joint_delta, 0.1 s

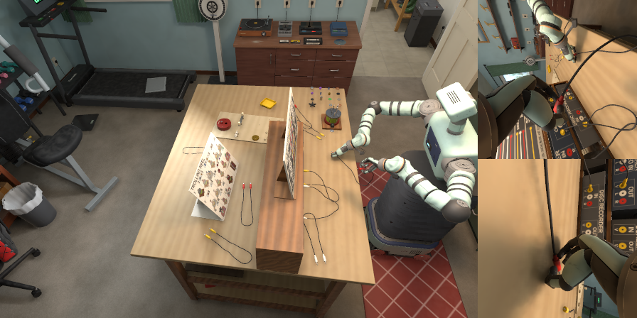R joints 69 44 -68 105 45 -87 58, 585 -114 1, 36 -44 -82, 78 63 0, 10, tips 14 24 90, 14 56 92, 5 36 63. L joints 100 90 -78 133 75 -44 4, 514 176 215, 69 14 -71, -20 98 0, 2, tips 15 -28 90, 15 -48 92, 5 -37 53. Torso joints 173. Base. Camera 937 1173 1413, 14 -64 -76, -99 -14 -6

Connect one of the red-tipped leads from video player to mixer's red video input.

R500500500500500500500494t501504501i501495500m500500500 L500500500500500500500498t501496498i501504498m500500500 B500500500
